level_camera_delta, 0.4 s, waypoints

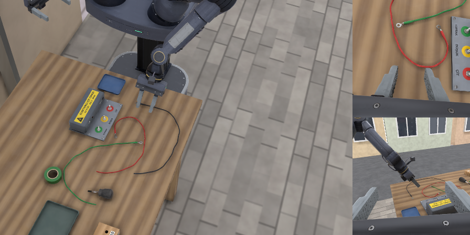R -375 1272 1377, 81 7 -58, -58 -1 -81, 110. L -24 1505 1101, -24 83 -50, -94 -9 32, 43. Camera 1571, 5 82 57, 100 -7 0

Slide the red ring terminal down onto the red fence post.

R499500500500500500500 L388515447470473496488
